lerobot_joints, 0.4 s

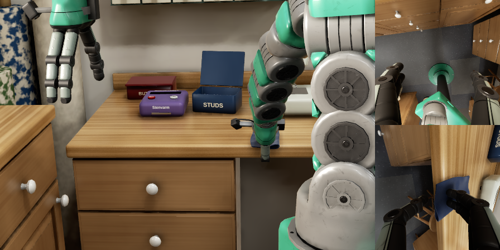R joints -19 14 -28 26 -9 7 103, 640 -17 -1, 57 -35 -74, 63 -39 67, 35, tips 0 -27 146, 12 25 147, -12 25 146. L joints 42 2 6 23 -12 27 97, 335 536 310, 0 0 -100, 75 -67 0, 126, tips 0 75 145, 12 -74 147, -12 -74 147. Camera -598 789 530, 86 -41 -30, -44 -90 -4
{"right_j1.pos": -18.5, "right_j2.pos": 13.8, "right_j3.pos": -28.3, "right_j4.pos": 26.1, "right_j5.pos": -9.1, "right_j6.pos": 7.1, "right_j7.pos": 102.6, "right_grip.pos": 27, "right_thumb_x.pos": 0.0, "right_thumb_y.pos": -26.8, "right_thumb_z.pos": 145.6, "right_index_x.pos": 11.5, "right_index_y.pos": 24.6, "right_index_z.pos": 146.6, "right_middle_x.pos": -11.5, "right_middle_y.pos": 25.1, "right_middle_z.pos": 146.3, "left_j1.pos": 41.8, "left_j2.pos": 1.5, "left_j3.pos": 5.8, "left_j4.pos": 23.4, "left_j5.pos": -11.8, "left_j6.pos": 27.3, "left_j7.pos": 97.3, "left_grip.pos": 100, "left_thumb_x.pos": 0.0, "left_thumb_y.pos": 75.1, "left_thumb_z.pos": 145.4, "left_index_x.pos": 11.5, "left_index_y.pos": -74.1, "left_index_z.pos": 146.5, "left_middle_x.pos": -11.5, "left_middle_y.pos": -74.1, "left_middle_z.pos": 146.5}

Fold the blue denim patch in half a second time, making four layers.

{"right_j1.pos": -18.5, "right_j2.pos": 13.7, "right_j3.pos": -27.9, "right_j4.pos": 26.1, "right_j5.pos": -9.3, "right_j6.pos": 7.2, "right_j7.pos": 102.1, "right_grip.pos": 23, "right_thumb_x.pos": 0.0, "right_thumb_y.pos": -22.6, "right_thumb_z.pos": 144.8, "right_index_x.pos": 11.5, "right_index_y.pos": 22.6, "right_index_z.pos": 146.1, "right_middle_x.pos": -11.5, "right_middle_y.pos": 23.0, "right_middle_z.pos": 146.4, "left_j1.pos": 41.8, "left_j2.pos": 1.5, "left_j3.pos": 5.8, "left_j4.pos": 23.4, "left_j5.pos": -11.8, "left_j6.pos": 27.3, "left_j7.pos": 97.3, "left_grip.pos": 100, "left_thumb_x.pos": 0.0, "left_thumb_y.pos": 75.2, "left_thumb_z.pos": 145.4, "left_index_x.pos": 11.5, "left_index_y.pos": -74.1, "left_index_z.pos": 146.5, "left_middle_x.pos": -11.5, "left_middle_y.pos": -74.1, "left_middle_z.pos": 146.5}
